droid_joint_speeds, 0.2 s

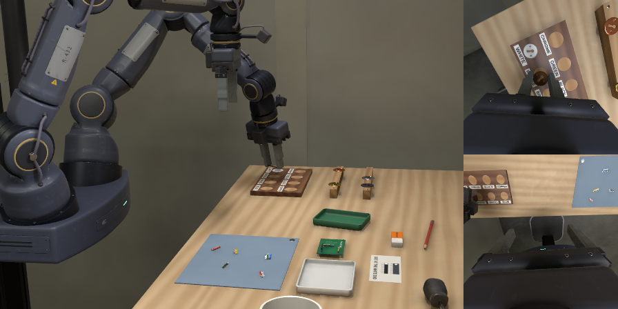R joints -46 38 -8 71 -11 84 41, 442 54 262, 0 0 -100, 0 -100 0, 110. L joints 15 35 10 97 -53 49 -93, 512 327 50, 13 22 -97, 85 -52 0, 31. Torso joints 519. Camera 712 -1409 497, -17 96 -23, 98 17 -3

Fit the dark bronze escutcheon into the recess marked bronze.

[0.00, 0.00, 0.00, 0.00, 0.00, 0.00, 0.00, 0.00, 0.00, 0.00, -0.01, 0.02, -0.02, -0.03, 0.02, 0.81, 0.000]
